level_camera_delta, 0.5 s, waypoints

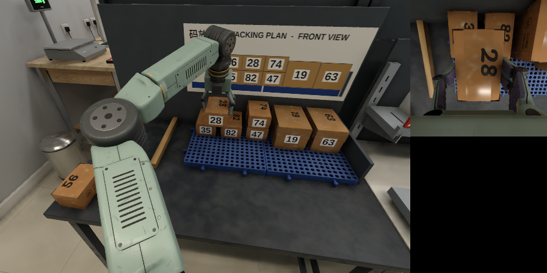R 47 358 637, 3 97 25, 99 0 -14, 82. Base. Head -1 38. Camera 1352, 0 61 79, 100 0 0

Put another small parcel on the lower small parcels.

R565519548501500500498 B500500500 E499500
